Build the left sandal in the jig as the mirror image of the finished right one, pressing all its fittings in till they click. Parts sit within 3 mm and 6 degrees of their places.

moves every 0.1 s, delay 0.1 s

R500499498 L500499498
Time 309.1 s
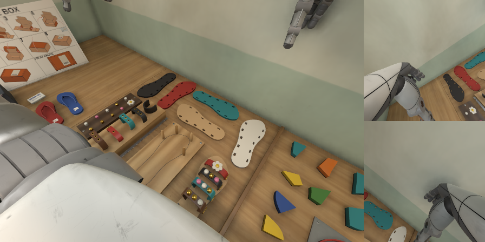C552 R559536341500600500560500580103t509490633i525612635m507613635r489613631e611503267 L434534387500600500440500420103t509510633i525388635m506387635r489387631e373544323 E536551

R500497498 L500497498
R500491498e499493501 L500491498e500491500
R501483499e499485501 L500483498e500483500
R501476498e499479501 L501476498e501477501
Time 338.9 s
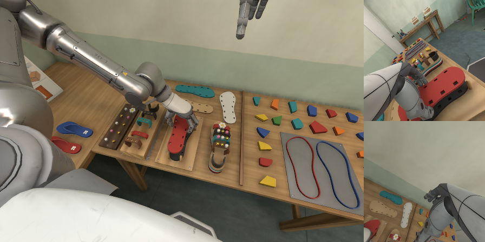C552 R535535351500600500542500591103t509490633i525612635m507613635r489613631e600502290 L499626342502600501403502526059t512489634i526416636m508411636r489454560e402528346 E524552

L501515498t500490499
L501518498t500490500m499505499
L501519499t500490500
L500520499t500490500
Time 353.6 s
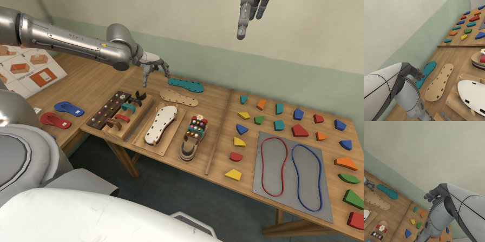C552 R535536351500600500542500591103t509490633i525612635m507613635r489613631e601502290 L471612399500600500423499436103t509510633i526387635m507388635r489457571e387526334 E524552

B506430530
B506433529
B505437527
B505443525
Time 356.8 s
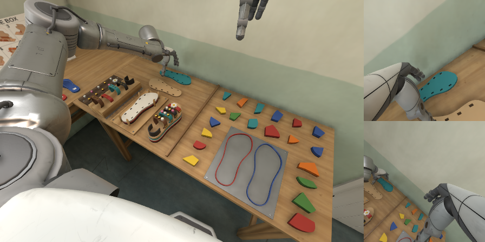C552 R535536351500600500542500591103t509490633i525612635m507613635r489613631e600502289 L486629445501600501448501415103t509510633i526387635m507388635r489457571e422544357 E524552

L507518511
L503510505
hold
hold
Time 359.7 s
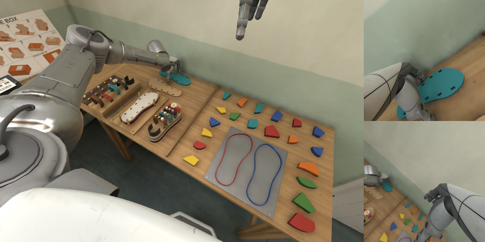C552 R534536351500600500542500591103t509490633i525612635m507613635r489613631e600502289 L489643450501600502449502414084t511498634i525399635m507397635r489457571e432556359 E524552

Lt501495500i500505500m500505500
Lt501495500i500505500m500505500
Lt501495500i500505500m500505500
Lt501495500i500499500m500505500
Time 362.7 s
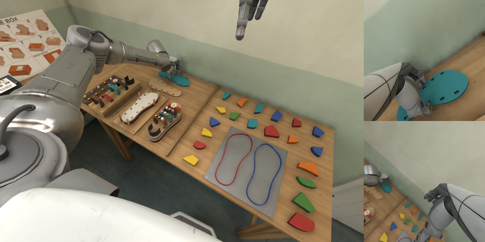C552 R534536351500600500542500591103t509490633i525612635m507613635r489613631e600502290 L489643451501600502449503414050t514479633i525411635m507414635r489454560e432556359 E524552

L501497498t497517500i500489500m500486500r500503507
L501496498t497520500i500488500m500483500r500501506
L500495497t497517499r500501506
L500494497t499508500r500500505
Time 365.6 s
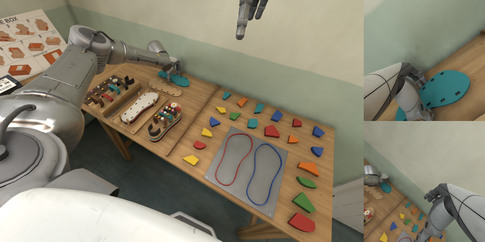C552 R534536351500600500542500591103t509490633i525612635m507613635r489613631e600502290 L489644451501600502447502415062t511494633i525413636m507417635r489456571e433557359 E524552

Li500505500m500505500
Lt500498500i500501500m500501500
Lt500493500i500502499m500502499r500500499
Lt501489500i500503500m500503499r500500497
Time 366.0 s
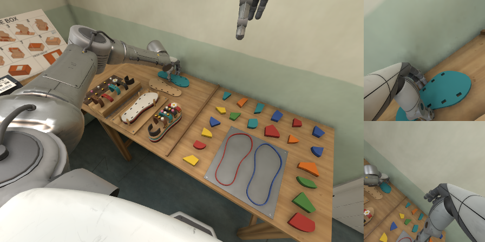C552 R534536351500600500542500591103t509490633i525612635m507613635r489613631e600502290 L489644451501600502447502415059t511494634i525416636m507420636r489456571e433557359 E524552

Lt501489500
Lt501489500i500504500m500504499r500500497
Lt501489500r500500497
Lt501488500r500500497
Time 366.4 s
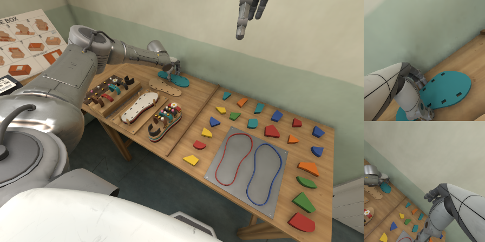C552 R534536351500600500542500591103t509490633i525612635m507613635r489613631e600502290 L489644451501600502447502415058t511493634i526417636m507420635r489456567e433557359 E524552

Lt501488500m500504499r500500497
Lt501488500r500499497
hold
Lt501488500r500499497
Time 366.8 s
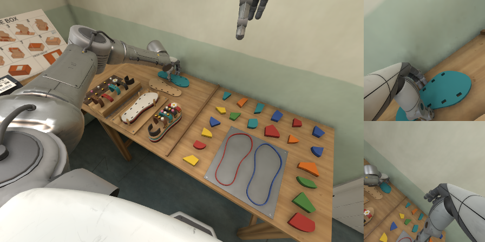C552 R534536351500600500542500591103t509490633i525612635m507613635r489613631e600502290 L489644451501600502447502415058t512493634i526417636m507420635r489455564e433557359 E524552

hold
hold
Lt501488499r500499498
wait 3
L501494498
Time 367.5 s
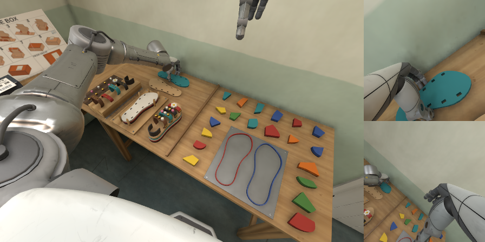C552 R534536351500600500542500591103t509490633i525612635m507613635r489613631e600502290 L489644451501600502447502415057t512492633i526417636m507420635r489454560e433557359 E524552

L501486498
L500474498
L499465496500499500500e495479501
L497458492500496500500e488472498
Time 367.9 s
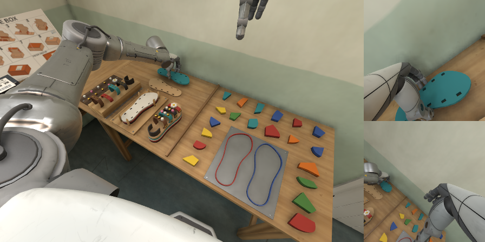C552 R534536351500600500542500591103t509490633i525612635m507613635r489613631e600502289 L489635450501600502447503415057t512491633i526416636m507420635r489454560e430550359 E524552

L494458486500492500500e481472495
L490470479500487500500
L486485474500483500500t501490500i499505499r500499500
L485495473499481500500
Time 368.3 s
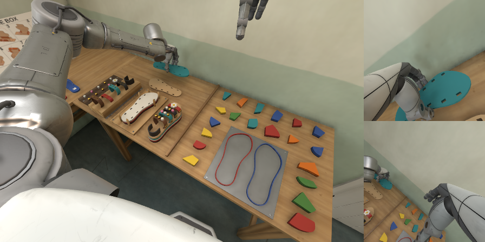C552 R534536351500600500542500591103t509490633i525612635m507613635r489613631e600502290 L485623443501600503463503407057t512491633i526416636m507420635r489454560e419541356 E524552

L485498473499481500500
L485499472500480500500
L485499472500480500500
L485499472499481500500e490496495
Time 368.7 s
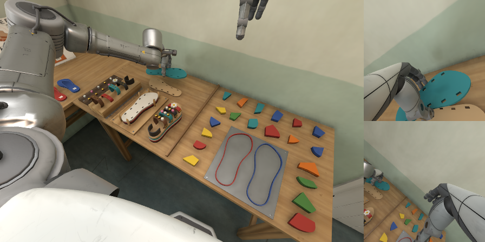C552 R535536351500600500542500591103t509490633i525612635m507613635r489613631e600502289 L478622432500600504491504400057t512491633i525417635m507420635r489453560e410541352 E524552

L485500472499481500500
L485500472499481500500
L484500472499480500500
L484500471499480501500
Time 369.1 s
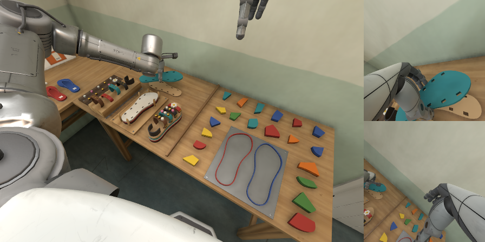C552 R535536351500600500542500591103t509490633i525612635m507613635r489613631e600502289 L472622421500600504519503402057t512491633i525417635m507420635r489453560e405539350 E524552

L483501470499481501500
L482502469499481501500e495496497
L482502468498481500500
L481502468498480500500
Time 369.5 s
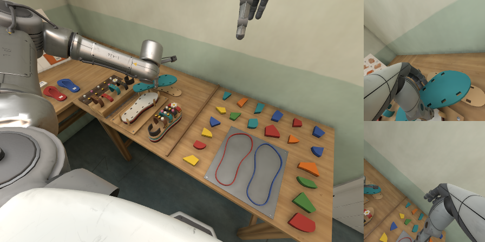C552 R535535351500600500542500591103t509490633i525612635m507613635r489613631e600502290 L464623409500600503545503411057t512491633i525417635m507420635r489453560e401538347 E524552

L481502467499480501500
L481503467499480501500
L481503467498481501500
L481503467498481501500e495499497
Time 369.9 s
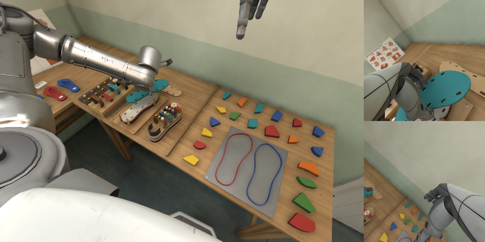C552 R535535351500600500542500591103t509490633i525612635m507613635r489613631e600502290 L456624396499600503569503427057t512491633i525417635m507420635r489453560e398538345 E524552

L482502468499481501500e497498498
L485502473499484500500
L490502480498489500500
L495502489498494501500
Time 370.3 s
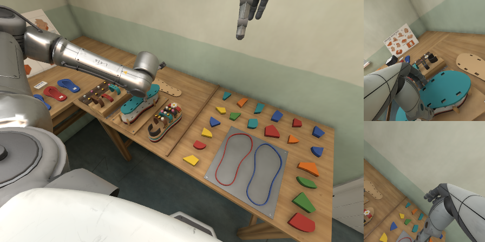C552 R535536351500600500542500591103t509490633i525612635m507613635r489613631e601502290 L449625386499600502583502445057t512491633i525417635m507420635r489453560e395538344 E524552

L498500496499498501500t500490500m500505499
Lt500490500
Lt500489500
Lt500489500
Lt500489500
L501499499t500490500
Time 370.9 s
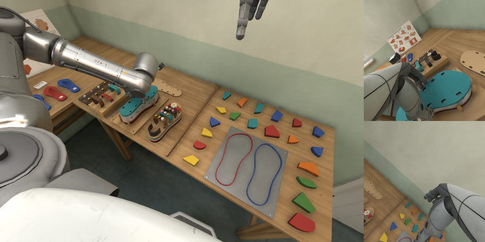C552 R535536351500600500542500591103t509490633i525612635m507613635r489613631e601502290 L448625385498600502584502446057t512491634i525417635m507420635r489453560e395538344 E524552

L501500499t500490500
Lt500490500i500504500
Lt500489500
Lt500489500
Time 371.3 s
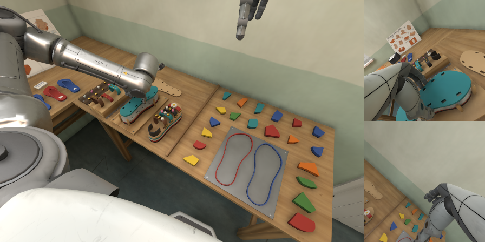C552 R535536351500600500542500591103t509490633i525612635m507613635r489613631e601502290 L449625385498600501584502446057t512491634i526416636m507420635r489453560e395538344 E524552

Lt500490500
L499501500499500500500t500490500
L496505502t500490499i500505499
L496510502499501499500t500490499
L498513501t500490500
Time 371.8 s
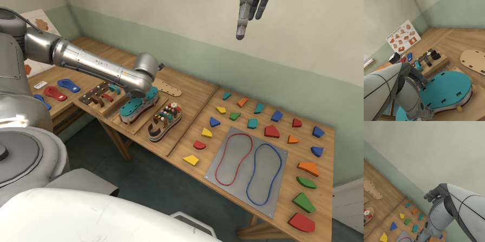C552 R535536351500600500542500591103t509490633i525612635m507613635r489613631e600502290 L447627386498600500584502446057t512491634i526417635m507420635r489453560e395539344 E524552

L500515500t500490500m499505499
L500517498t500490500
L500513498500500500500t500489500
L500506499t500489500
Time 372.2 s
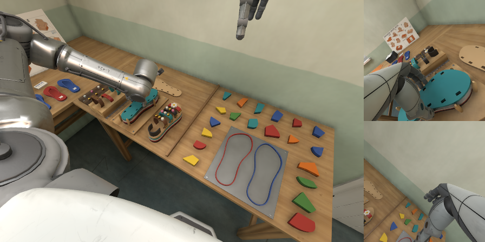C552 R535536351500600500542500591103t509490633i525612635m507613635r489613631e601502290 L447634386499600500584501445057t512492634i526416635m507420636r489453560e396543345 E524552

Lt500490500
Lt500490500
Lt500490500
Lt500495500i500502500m500502499
L501500498t500499500i500499500m500501500
Lt500501500m500499500
Li500499500m500499500
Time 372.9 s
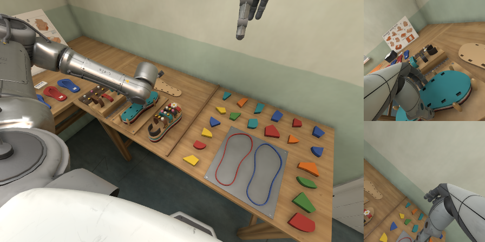C552 R535536351500600500542500591103t509490633i525612635m507613635r489613631e601502290 L447635386499600500584501445059t511493634i526415635m507419636r489453560e396543345 E524552

Lt500501500i500499500m500499500
Lt500501500i500499500m500499500
Lt499505500i500495500m500495500
L500499499t499507500i500489500m500488500r500502505
Lt499509500i500487500m500483500
Lt499508500i500488500m500484500r500501506
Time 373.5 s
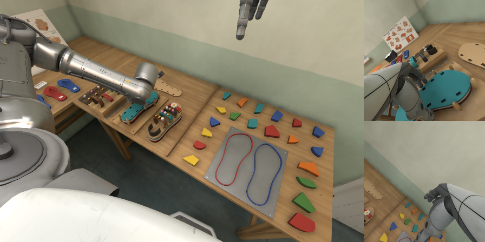C552 R535536351500600500542500591103t509490633i525612635m507613635r489613631e601502290 L447635386499600500584501445074t510499634i526407635m507410636r489454563e396543345 E524552

Lt499504500r500501506
Lt500501500r500501505
Lt500498500r500501504
Lt500497500r500501502
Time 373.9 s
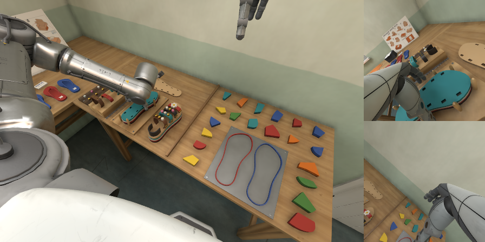C552 R535536351500600500542500591103t509490633i525612635m507613635r489613631e601502290 L447635386499600500584501445090t510504634i526398635m507398636r489456570e396543345 E524552

L501498499
L501497499t500498500
hold
L500498499
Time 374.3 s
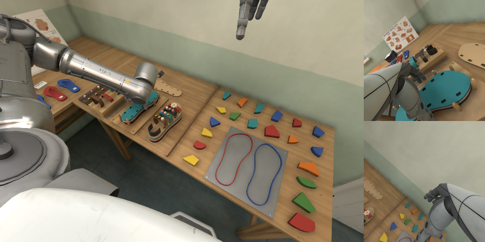C552 R535536351500600500542500591103t509490633i525612635m507613635r489613631e601502290 L447635386499600500584501445087t510501634i526398635m507398636r489457571e396543345 E524552

L500498499
hold
L500492499
L501481499
L503475502500504500500e500487498
L507476508500511500500e500486498
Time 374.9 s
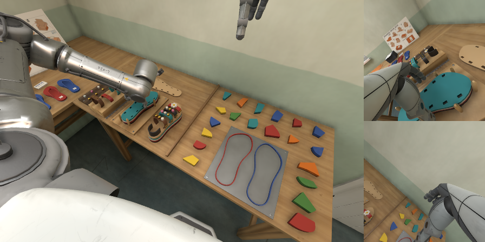C552 R535536351500600500542500591103t509490633i525612635m507613635r489613631e601502290 L447630386499600500583500445087t510501634i526398635m507398636r489457571e395540343 E524552

L511483513500517500500
L512491516500519500500
L512497517501519500500
L512498517501520500500
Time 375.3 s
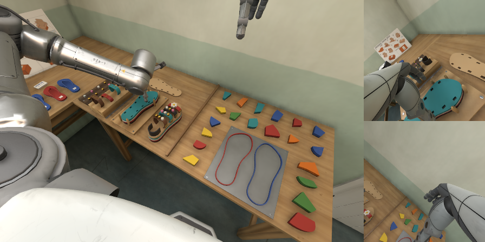C552 R535535351500600500542500591103t509490633i525612635m507613635r489613631e600502290 L452624393499600499568500427087t510501634i526398635m507398636r489457571e394537343 E524552

L512499516501520500500
L512499515501520499500
L512499516501519499500
L512499516501519499500
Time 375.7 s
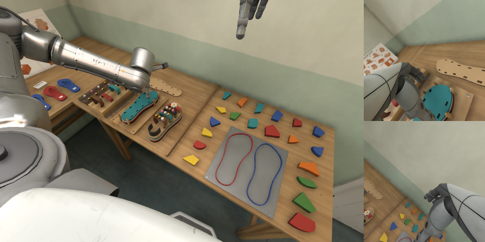C552 R535535351500600500542500591103t509490633i525612635m507613635r489613631e600502290 L457624400499600500544501410087t510501634i526398635m507398636r489457571e394537342 E524552

L512499516501520499500e502499501
L512499516501520499500
L512499516501520500500
L512499516500520500500
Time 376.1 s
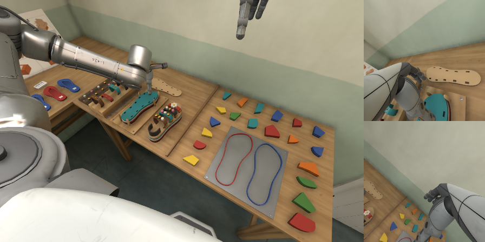C552 R535536351500600500542500591103t509490633i525612635m507613635r489613631e601502290 L462624407499600501517501401087t510501634i526398635m507398636r489457571e394537343 E524552

L512499516500519499500
L512499516501519499500
L512499516501520499500
L512499516501520499500
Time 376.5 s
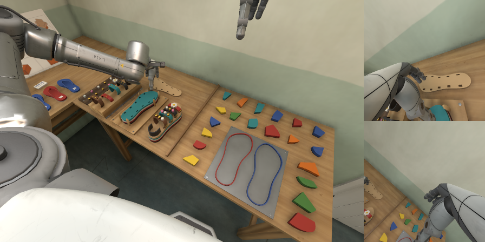C552 R535536351500600500542500591103t509490633i525612635m507613635r489613631e601502290 L467624414499600501488501401087t510501634i526398635m507398636r489457571e395537343 E524552

L512500516501519499500
L512502516501519500500e514498509
L511506515500518500500e517500511
L511510515500518499500e517504511
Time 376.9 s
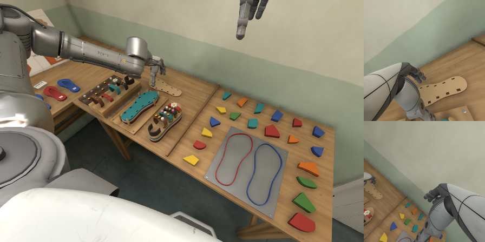C552 R535535351500600500542500591103t509490633i525612635m507613635r489613631e601502290 L472625422500600502461502408087t510501634i526398635m507398636r489457571e400537346 E524552

L509516512501515499500e517508511
L506520508501509500500
L503518502501504500500
L501509499
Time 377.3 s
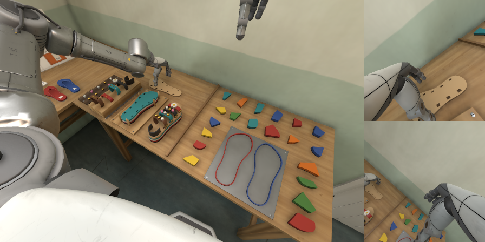C552 R535536351500600500542500591103t509490633i525612635m507613635r489613631e600502289 L475633426501600501445502417087t510501634i526398635m507398636r489457571e405541350 E524552

hold
hold
L501499498500500500500
hold
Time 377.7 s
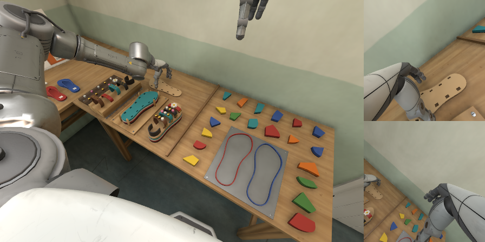C552 R535536351500600500542500591103t509490633i525612635m507613635r489613631e601502290 L475634427501600502444502417087t510501634i526398635m507398636r489457571e405541350 E524552

hold
L500506499t500499500i499503500m500503500
L500513499t500497500i499505500m500505500
L500517499i500505500
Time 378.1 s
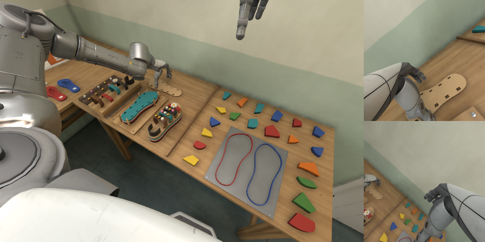C552 R535536351500600500542500591103t509490633i525612635m507613635r489613631e600502290 L475637427501600502444502417085t510500634i526399635m507399636r489457571e405544350 E524552

L501516499t500497500i500505500m500505500
L500514498t500498500i500505500m500505500
L500511498t500498500i500505500m500505500
L501506498t500498500i500505500m500505500
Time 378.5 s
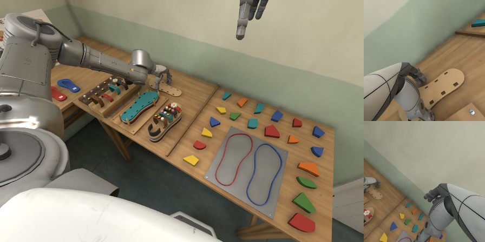C552 R535536351500600500542500591103t509490633i525612635m507613635r489613631e600502289 L475643427501600502444502417075t511497634i525406635m507405636r489457571e406549350 E524552

Lt500498500i500505500m500505500
Lt500497500i500505500m500505500
Li500505500m500505500
L500501499t501497500i500505500m500505500
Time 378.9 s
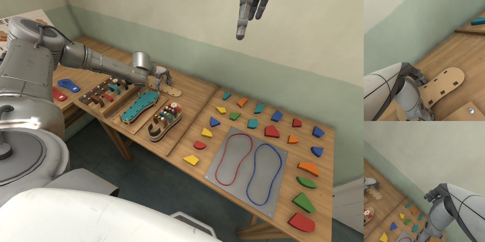C552 R535536351500600500542500591103t509490633i525612635m507613635r489613631e601502290 L475644427501600502444502417069t511496634i525412635m507411636r489457571e406549351 E524552

Lt501496500i500505500m500505500
Li500505500m500505500
Lt501495500i500505500m500506500
Lt500499500i500505500m500501500
